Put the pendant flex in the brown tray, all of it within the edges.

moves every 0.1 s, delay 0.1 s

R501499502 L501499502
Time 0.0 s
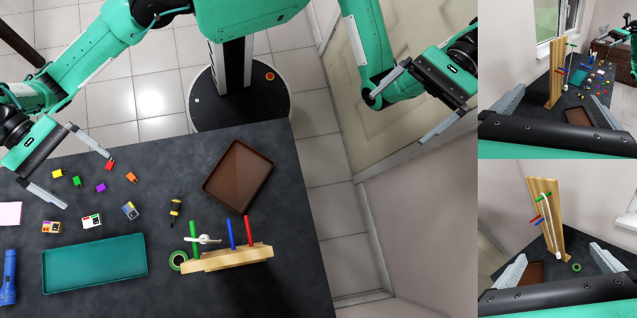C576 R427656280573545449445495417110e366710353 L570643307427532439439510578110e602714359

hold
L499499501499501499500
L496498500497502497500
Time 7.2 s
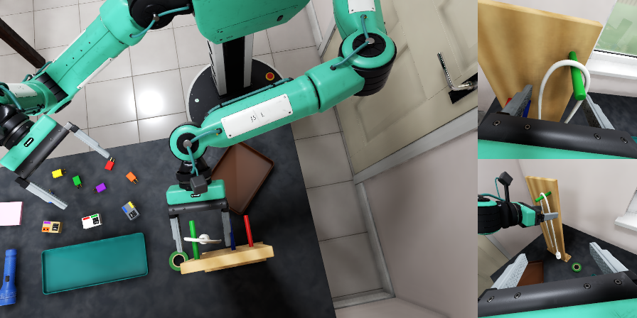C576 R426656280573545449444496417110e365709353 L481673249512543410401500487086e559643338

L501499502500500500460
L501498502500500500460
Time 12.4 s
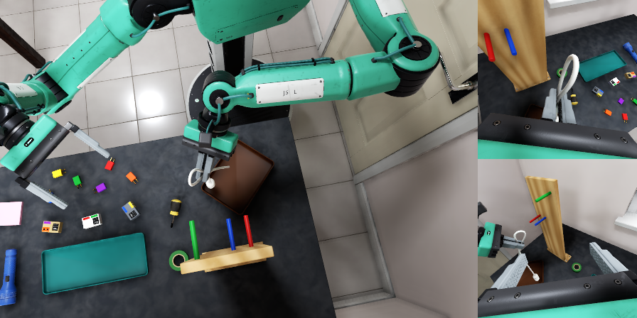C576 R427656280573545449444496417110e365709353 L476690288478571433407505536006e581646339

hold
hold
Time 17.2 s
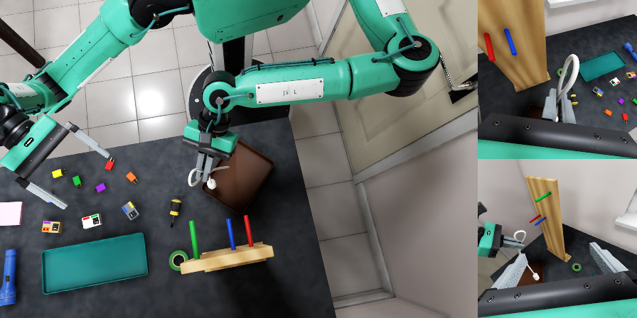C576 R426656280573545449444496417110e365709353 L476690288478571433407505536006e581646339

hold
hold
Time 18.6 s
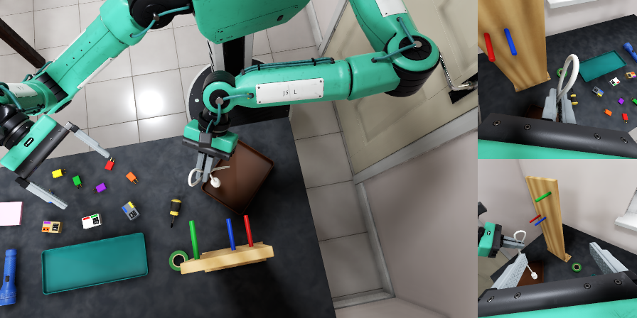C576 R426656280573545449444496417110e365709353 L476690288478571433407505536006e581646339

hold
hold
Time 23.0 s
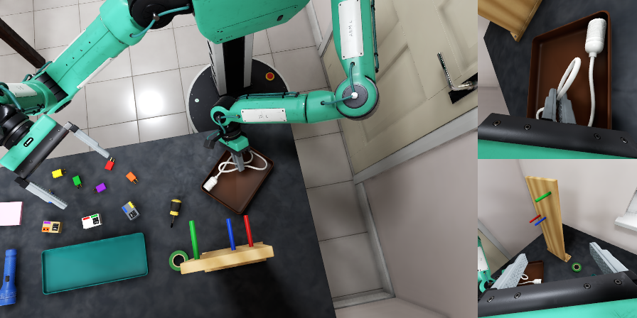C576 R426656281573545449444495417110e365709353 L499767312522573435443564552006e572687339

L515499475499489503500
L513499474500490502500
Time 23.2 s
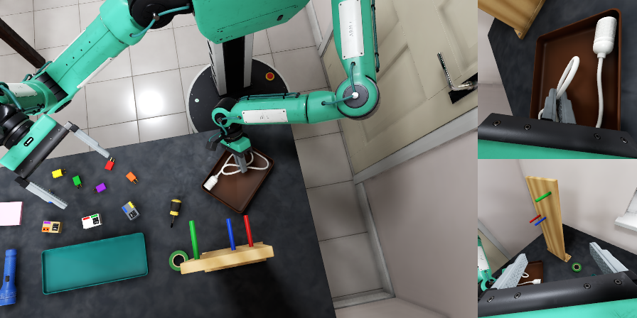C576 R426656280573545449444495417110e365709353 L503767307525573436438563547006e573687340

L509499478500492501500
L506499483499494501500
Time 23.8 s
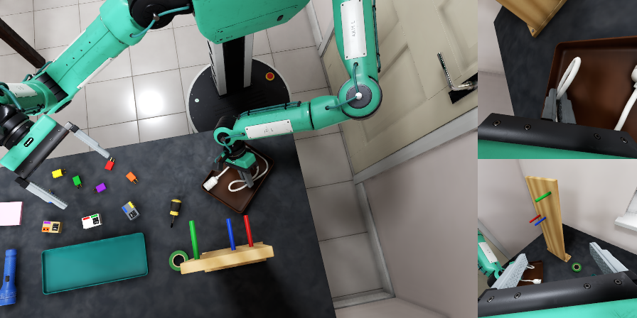C576 R427656280573545449444495417110e365709353 L506767298531573439432562540006e574687340

L501500504
L501500507500500500520
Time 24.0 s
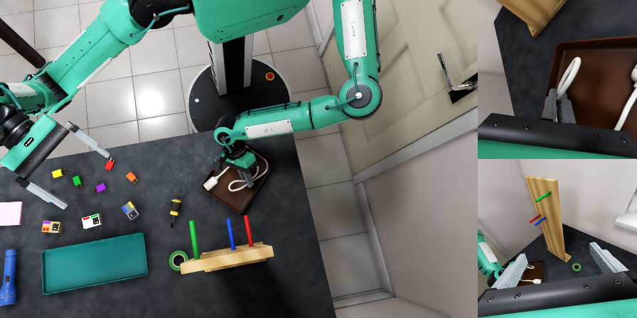C576 R426656280573545449444495417110e366709353 L506767298531573439432562540006e574687340

L501499508
L501498508500500500533
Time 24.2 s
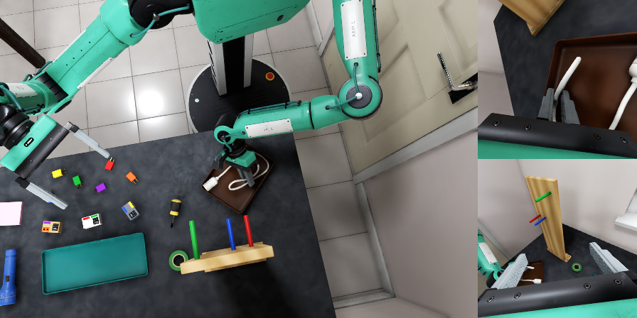C576 R426656280573545449444496417110e366709353 L506767300531573439432562540026e574688340

L502497505
hold
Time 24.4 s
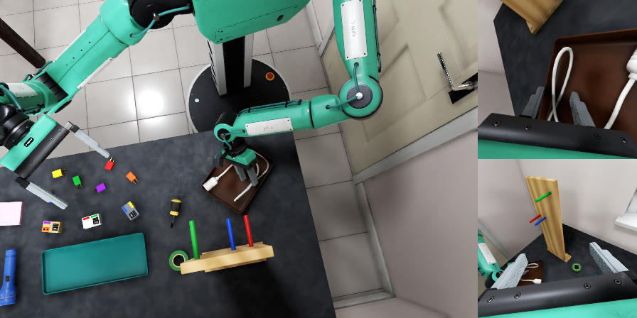C576 R426656280573545449444495417110e366709353 L507767301531573439433562540046e574687340

L501498501
hold
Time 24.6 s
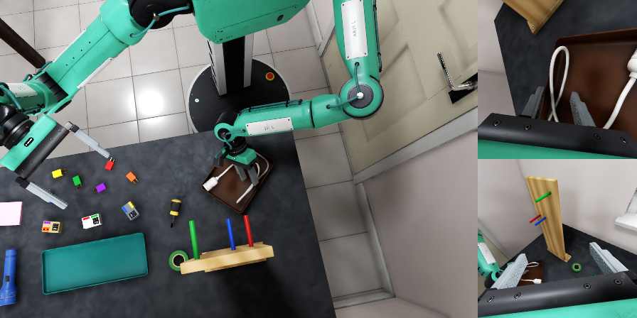C576 R426656280573545449444496417110e366709353 L507767301531573439433562540046e574687340

hold
L500496505
L499493509
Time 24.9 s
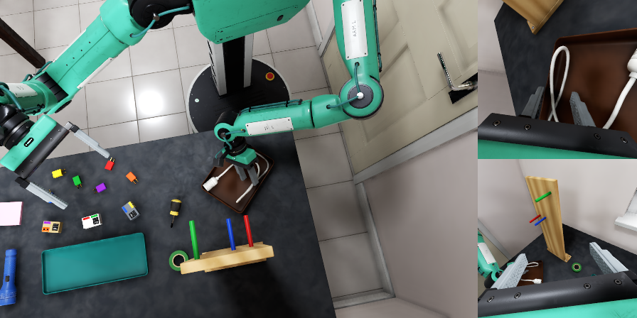C576 R426656280573545449444496417110e366709353 L507766301531573439433562540046e575687340

L498490514
L498487516
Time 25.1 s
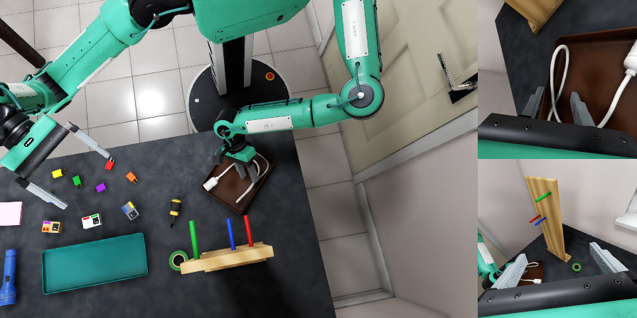C576 R426656280573545449444496417110e366709353 L506764304531573439432562540046e575686340

L497483518
L496478518
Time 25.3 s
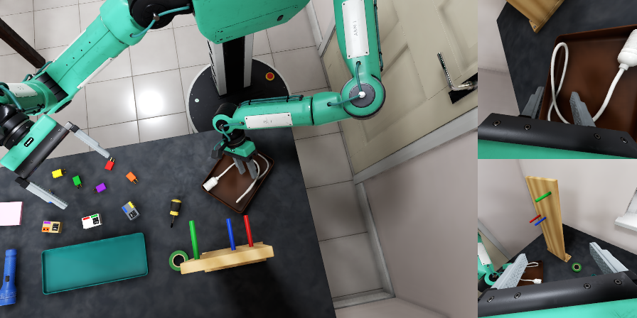C576 R426656280573545449444495417110e366709353 L505761308531573439433562540046e575685339

L494468518
L493458517
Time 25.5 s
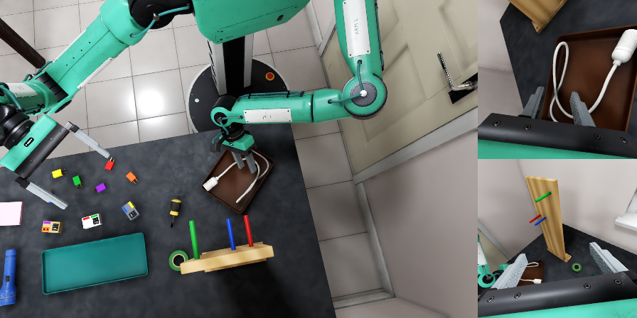C576 R427656280573545449445496417110e366709353 L504755311531573439432562540046e575682339

L492453518
L492454517
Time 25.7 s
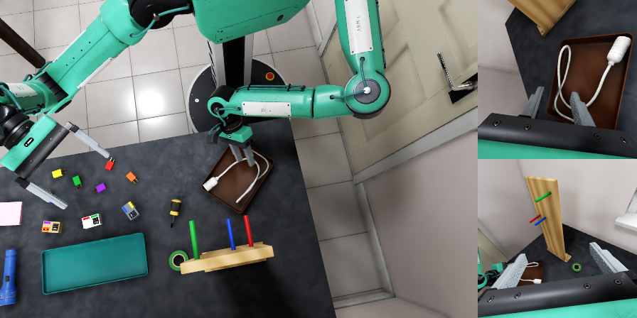C576 R426656280573545449445496417110e366709353 L502745315531573439432562540046e574677338

L494461515
L496471511e493483498
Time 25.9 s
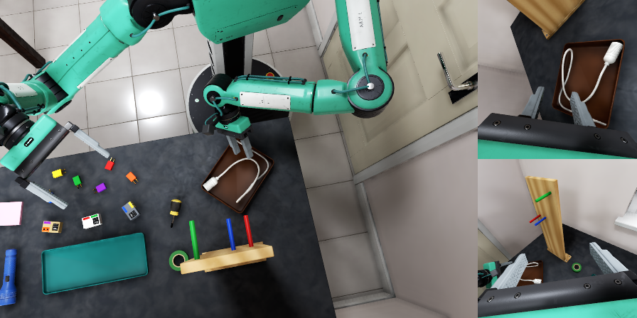C576 R426656281573545449445496417110e366709353 L501736318531573439433562540046e573673337

L498485506e496486498
L500495503e498493499
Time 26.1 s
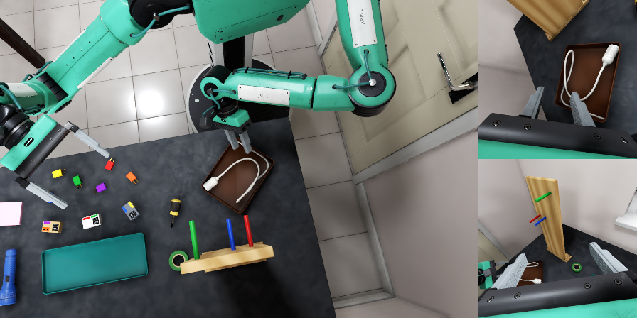C576 R426656281573545449444495417110e365709353 L500732319531573439433562540046e572670337

Le499500500
hold
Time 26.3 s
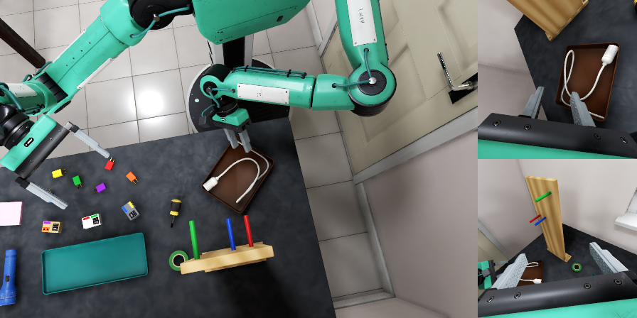C576 R426656280573545449444496417110e365709353 L500732319531573439433562540046e572670337

hold
L500499501
hold
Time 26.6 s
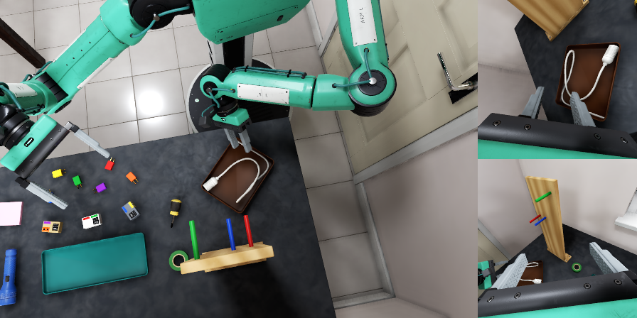C576 R427656280573545449444495417110e365709353 L500732319531573439433562540046e572670337

hold
hold
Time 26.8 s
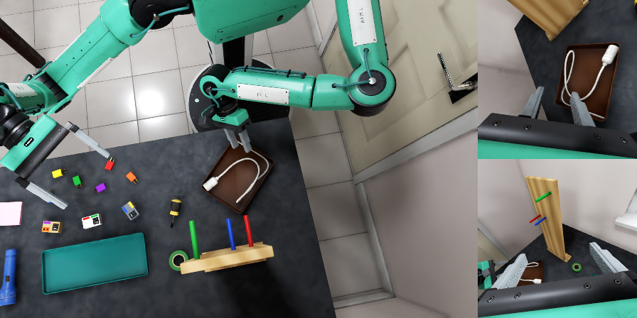C576 R426656280573545449444496417110e365709353 L500732319531573439433562540046e572670337

hold
hold
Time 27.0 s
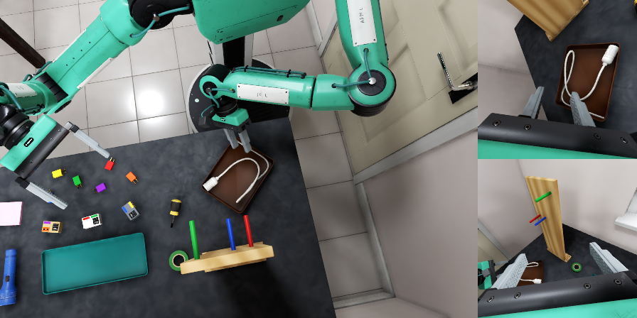C576 R426656280573545449444496417110e365709353 L500732319531573439433562540046e572670337

hold
hold
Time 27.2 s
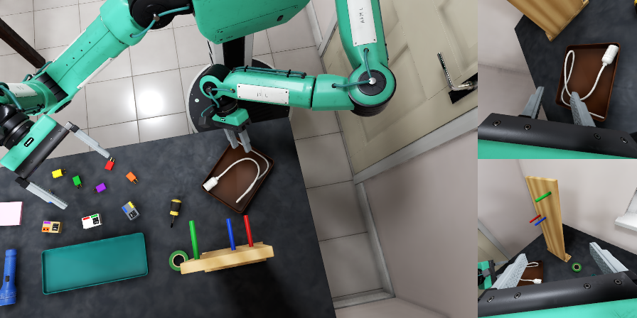C576 R426656280573545449444496417110e365709353 L500732319531573439433562540046e572670337

hold
hold
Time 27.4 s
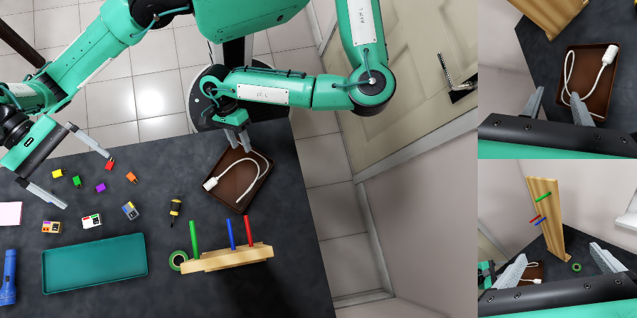C576 R426656280573545449444496417110e365709353 L500732319531573439433562540046e572670337

done
